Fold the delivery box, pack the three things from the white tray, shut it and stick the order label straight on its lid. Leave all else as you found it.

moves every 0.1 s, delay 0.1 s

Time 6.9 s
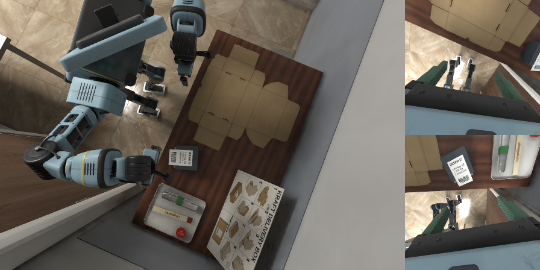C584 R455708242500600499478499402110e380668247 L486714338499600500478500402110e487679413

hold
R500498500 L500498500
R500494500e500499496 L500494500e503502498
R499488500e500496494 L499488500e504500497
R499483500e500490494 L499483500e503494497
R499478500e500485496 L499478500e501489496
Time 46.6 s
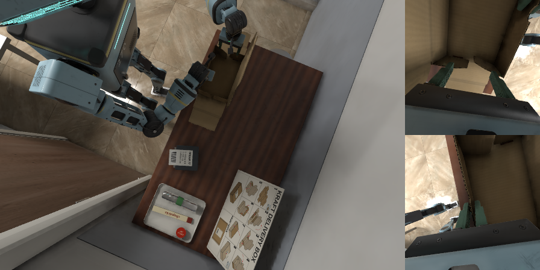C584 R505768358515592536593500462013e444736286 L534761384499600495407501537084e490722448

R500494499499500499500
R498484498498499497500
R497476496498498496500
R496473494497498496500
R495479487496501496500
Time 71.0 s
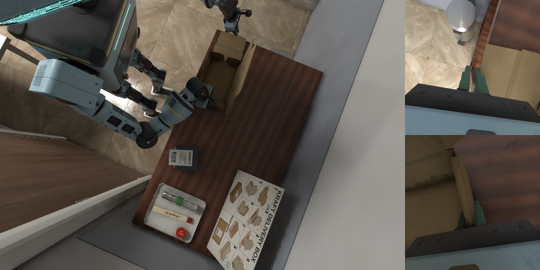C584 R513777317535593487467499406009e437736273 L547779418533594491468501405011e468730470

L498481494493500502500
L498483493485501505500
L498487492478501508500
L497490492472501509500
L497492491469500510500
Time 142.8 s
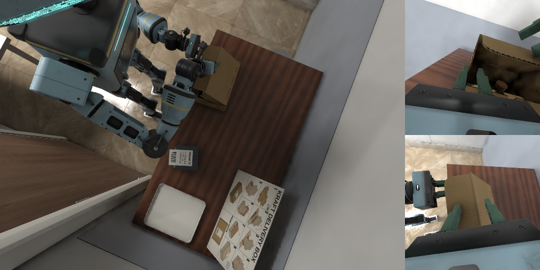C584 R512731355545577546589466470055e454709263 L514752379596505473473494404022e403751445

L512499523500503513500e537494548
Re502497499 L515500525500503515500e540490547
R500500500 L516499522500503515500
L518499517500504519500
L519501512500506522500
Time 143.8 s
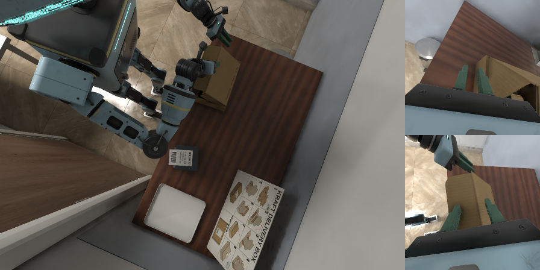C584 R512731354545577546589466470056e455708262 L540753387562566456467471410022e461734472

L543506482498508527500
L537506482498508525500
L530507482498508524500
L517509475498509525500
L502512464498511526500
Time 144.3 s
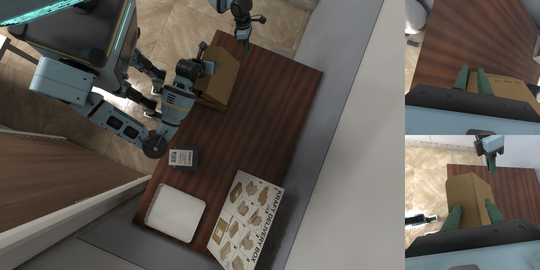C584 R512731354545577546589466470056e455708262 L557757376517583447472453417022e487724451

L491514452498511523500
L486514446499510518500
R500500499 L485514451500507512500
R501501499499500500500 L486512460500504507500
R501504499499500499500 L485511474500502503500
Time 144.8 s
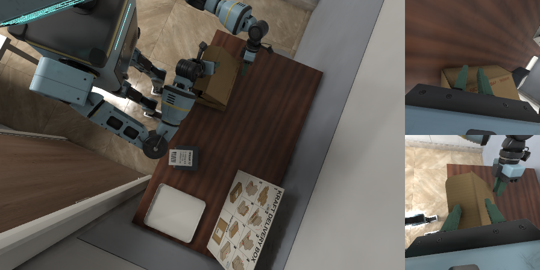C584 R512731354545577546589466470056e455708262 L550764351482582445474442422022e496719423

R501507500499500498500 L484508486
R501512500499500497500 L487506495
R501515500498500496500 L493502499
R502517500498500496500
R504516499499500496500
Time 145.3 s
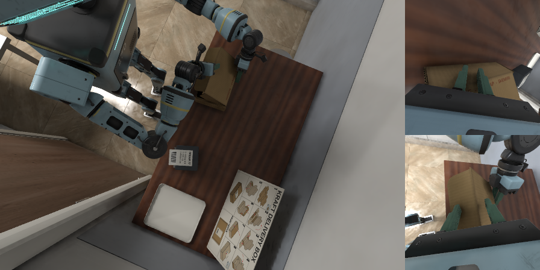C584 R512737354549575544587460471056e453712262 L545766347482582445474442422022e493722423

R505515498499500496500
R505516498499501497500
R505517498499501497500
R504519499
R501520499499500498500
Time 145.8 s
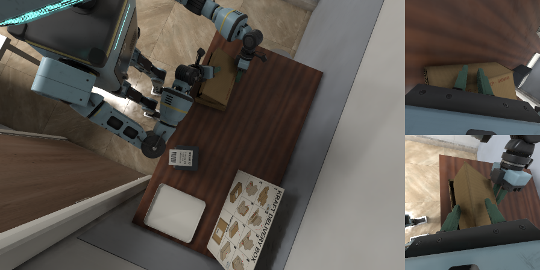C584 R514746354553573543585456472056e450716263 L545766347482582445474442423022e493722423

R498520500499500499500
R494516502501500503500
R490511503502501507500
R492506502
R496502501
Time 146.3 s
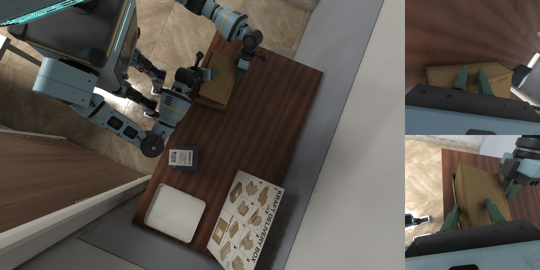C584 R511752354550575544587460471056e448719263 L545766347482582445474442423022e493722423

R498501501
hold
hold
hold
L499500500
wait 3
R499501501e498505502
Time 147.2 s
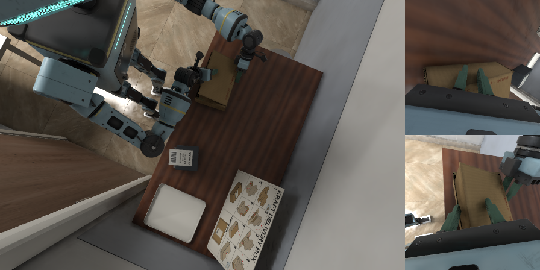C584 R511752354550575544587460471056e448719263 L545766347482582445474442423022e493723424

Re491517508
Re485528515
Re482531519
R500501501e481530522
Re481529525
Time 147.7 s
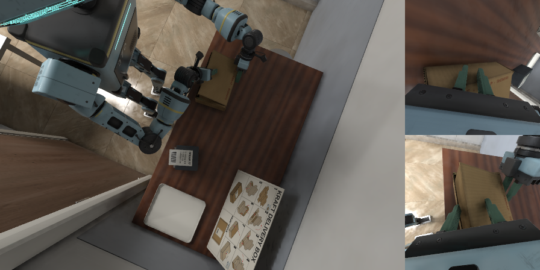C584 R511752355549575544587460471056e440732271 L545766347482582445474442423022e493723424

Re481527528
R500501500e481525530 L500500500
Re481523532
Re482521535
Re483518536
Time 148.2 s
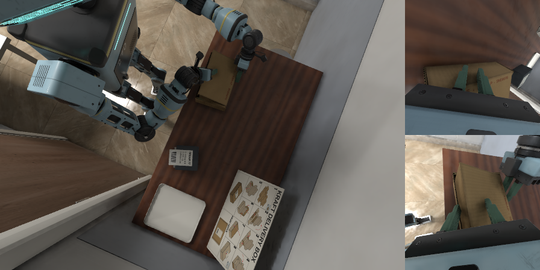C584 R511752355549575544587460471056e430745287 L545766347482582445474442423022e493723424

R500501500500500501500e487512528
Re494505514
hold
hold
R496504501503500508504
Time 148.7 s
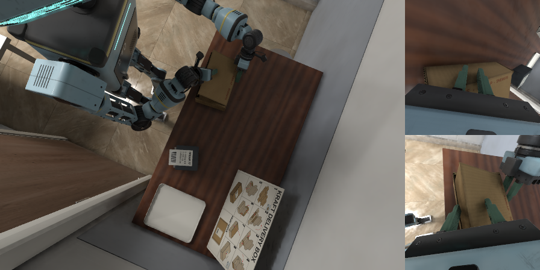C584 R511752355549575544587460471056e427748294 L545766347482582445474442423022e493723424

R493508502505500516500 L501499502
R494508502506500520500 L508492511
R496508502506500520500 L515483521
R498508502506500518500 L516478525500501499500
R499508501505500515500 L512478522500503496500
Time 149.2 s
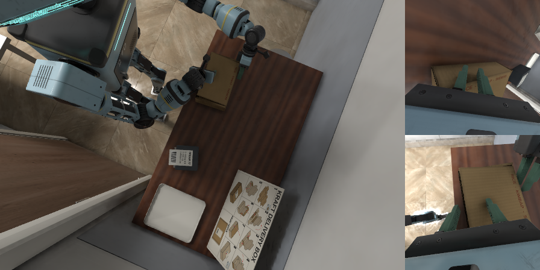C584 R508756355526582552594490468060e433745298 L549761353482582445474442423022e495719427

R500508500504500511500 L506479517499509489500
R500506500502500507500 L502480513498516482500
L498483510498521478500
R500499500500500500500 L497486507498523477500
R500491500499500495500 L495491506498525478500
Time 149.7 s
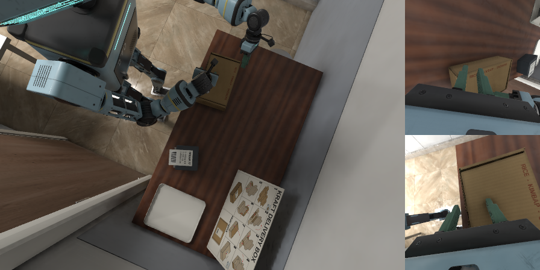C584 R508758355514582556595505468060e435744299 L551750361492584446439453436022e495719438

R499483498497500490500 L492494504498527480500
R498484483493501485500 L487497502499528483500e498498514
R497489466489502482500 L482499500499528485500
R496492449487502481500e476506465 L479500499499527487500
R494494440487502482500 L475501498499526489500
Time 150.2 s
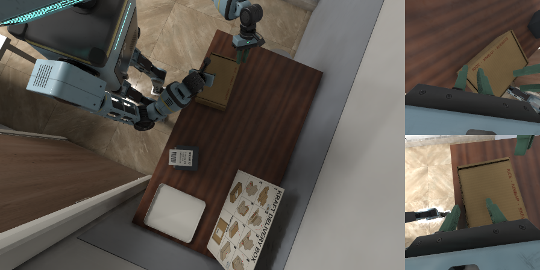C584 R507751346535582545592478468060e428746288 L544748363494584446405479478022e493719445

R492495438489501487500 L472501497498528490500
R490495442491500492500 L470500496498529490500
R489495445493498496500 L474500496499525491500
R488496446493497500500e481489465 L479500496499519493500
R487495446493497503500e485487468 L488500497499510497500
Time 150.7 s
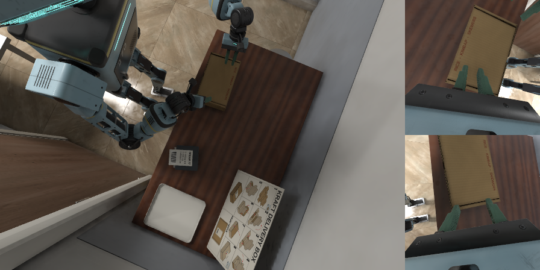C584 R502748314550581530587457475060e415743266 L530748361485585449403498526022e491720448

R486495446493497504500 L496500499500503500500
R485496445493497503500
R484498445493498502500 L501500500500500500500
R477500446494498499500e462484473
R471501450494499495500e448484476
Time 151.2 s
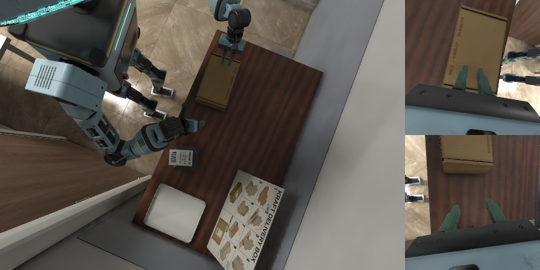C584 R493746284545587522589458485060e401734249 L528748361483585450405500532022e491720448

R469503463494500492500e442477475
R470503476495500492500e443468475
R471503482496500492500e445463479
R472503483497500492500e447469490
R472505485497500492500
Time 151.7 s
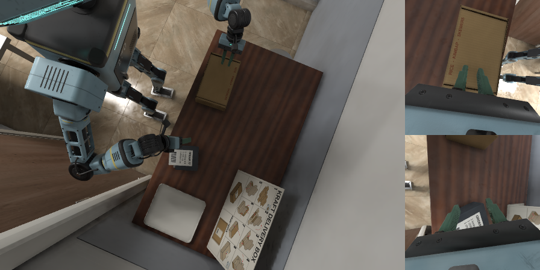C584 R477747268556581515583445490060e371718238 L528748361483585450405500532022e491720448

R473504487496500491500
R473505487496500491500
R473507484496501488500
R471510478494501483500
R473512476493502479500
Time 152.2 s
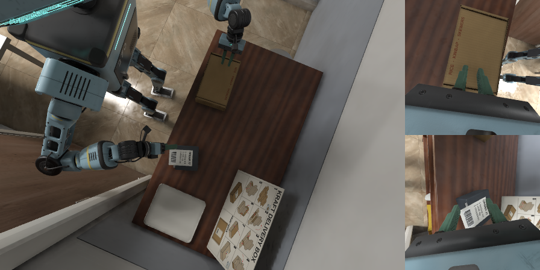C584 R463750260572569510570428494060e343715253 L528748361483585450405500531022e492720448

R481513478494503478500
R489512481495504479500
R494512485496504480500
R496513489498505481500
R497512492499505482500
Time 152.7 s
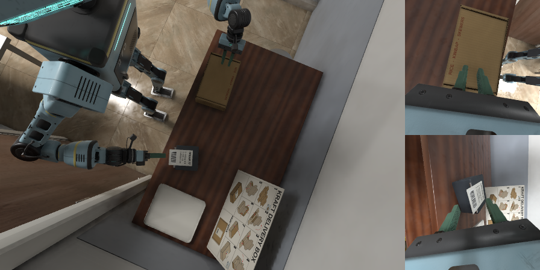C584 R455757250593537500537407499060e333705255 L528748361483585450405500531022e492720448

R498507496499504487500e508499490
R499503499499502492500e504504498
hold
hold
R500500499
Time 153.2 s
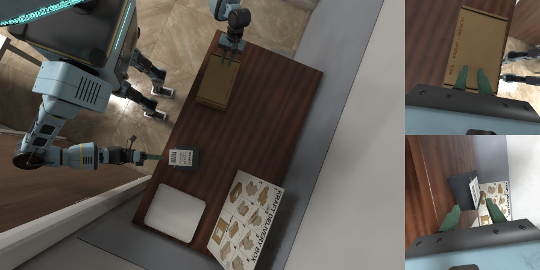C584 R454760249598521495521402499060e336705252 L528748361483585450405500531022e492720448

hold
hold
hold
R505501500500500500462
R511501501
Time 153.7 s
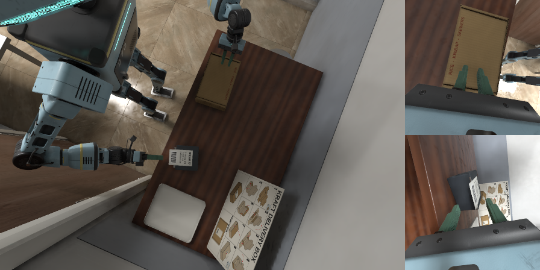C584 R455760248598521495521402499053e336705252 L528748361483585450405500531022e492720448

R513501501
R512501501
R511502501
R512502501
R512501501
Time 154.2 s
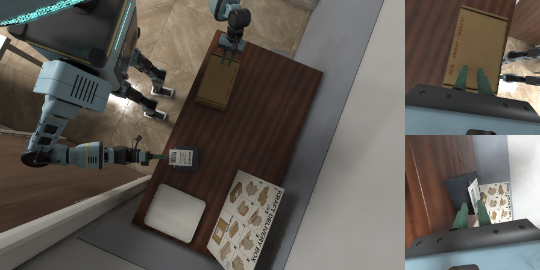C584 R461761249598521495521402499022e339713254 L528748361483585450405500531022e492720448

R511501501
R506501500
hold
R500500500
hold
R500500500500500500478 L500500500500500500503
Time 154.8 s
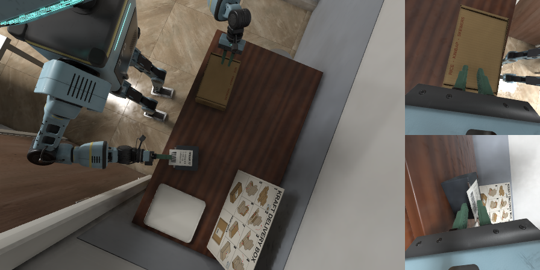C584 R464761249598521495521402499022e341716255 L528748361483585450405500531022e492720448

hold
hold
hold
hold
Re498506507
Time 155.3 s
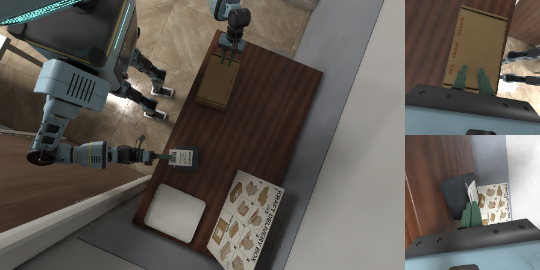C584 R464760249598519495519402499000e341716255 L528748361483585450405500531025e491720448

Re497509511
Re498510512
Re497508511
hold
Re499506508
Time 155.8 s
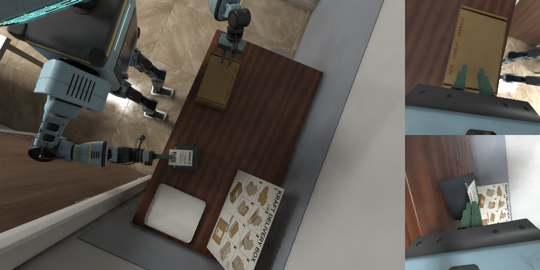C584 R464760249598519495519402500000e340719259 L528748361483585450405500531025e492720448

hold
Re499505506
hold
Re499504505
hold
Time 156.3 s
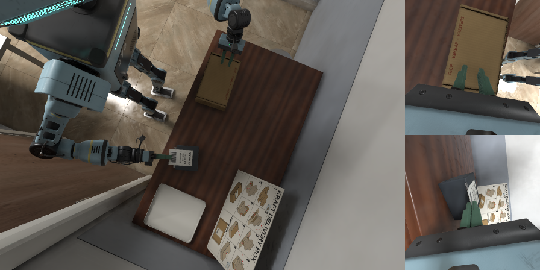C584 R464760249598519495519402500000e339721262 L528748361483585450405500531025e492721448

Re500503504
hold
R500506501e500502503
Re500502503
hold
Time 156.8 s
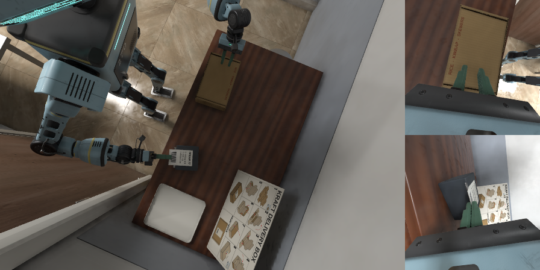C584 R464760249598519495519402500000e339723265 L528748361483585450405500532025e491720448

Re500502502
R500506501501500503500
Re500502502
hold
Re500501501
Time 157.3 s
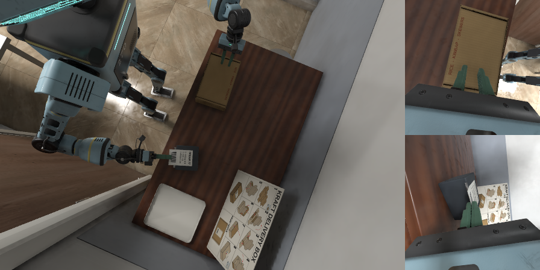C584 R464760249598519495519402500000e339725268 L528748361483585450405500532025e492720448

R498499501
R497490501
R494480501
R490474501
R490473501
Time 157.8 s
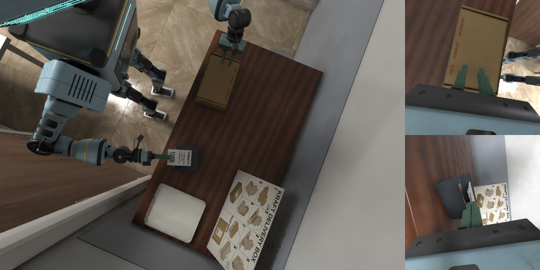C584 R462752249598521495521402499000e335718264 L528748361483585450405500532025e492720448

R491475501
R507482507
R529492516500501500500
R543498522500502499500e539511466
R545500526500502500500e546514468
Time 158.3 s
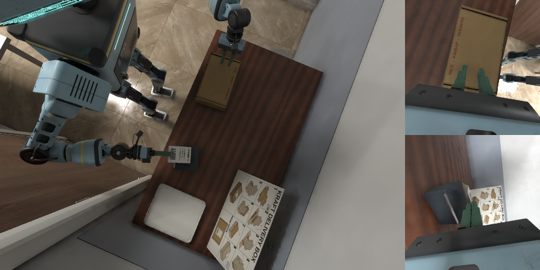C584 R471744255598521494521402498000e342714253 L528748361483585450405500531025e492720448

R542499530500503500500e549519476
R539499539500503500500e549528490
R535500549500503501500e547539507
R529499556500504501500e542546525 L500499500
R523500559500505501500e538550540
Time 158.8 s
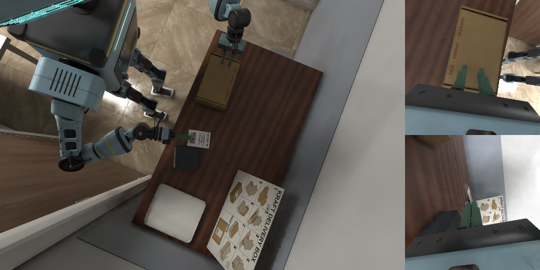C584 R491744277597521487521402497000e367732252 L528748360483585450405500532025e491720448

R521498561500505500500e537549552
R521499562501505500500e536543559
R521498561501505500500
R521499561500506500500
R521500560500506500500
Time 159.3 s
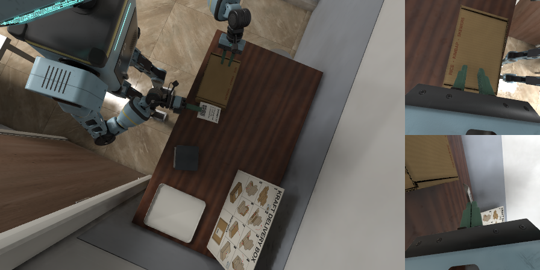C584 R502744310595521477520402495000e387754284 L528748360483585450405500532025e492720448

R520499559500505500500
R518498555500504500500
R516499549500503500500e531499537
R513501541500502500500e534496516
R510504532e528496509 L500500499
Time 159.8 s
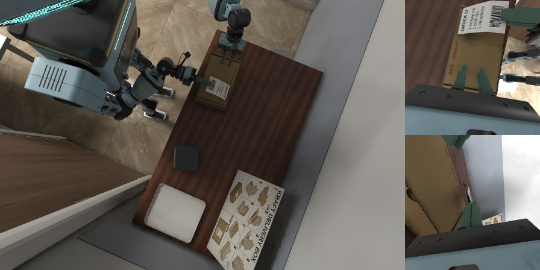C584 R512743338593521469520402494000e403756309 L528748361483585450405500531025e492720448

R507507526e519496508 L500501496
R504512522e513497507 L500502489501500500500
R502513514e509498501 L501503475
R499516506e503500498 L501507464502500499500
R497515502e498501497 L501508463502500499500
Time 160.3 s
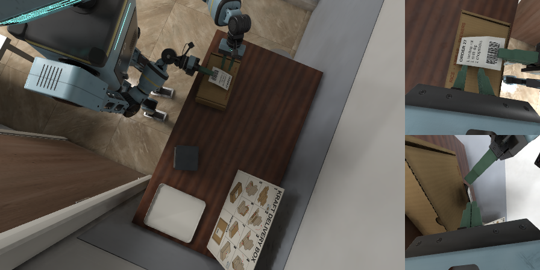C584 R514749348593521469520402493000e410754311 L528750351484586451405500532025e494721439

R495515501 L500509472502500499500
R495513502 L500512487
R497511502 L500515497
R498508501 L500518500
R499505500 L500516500
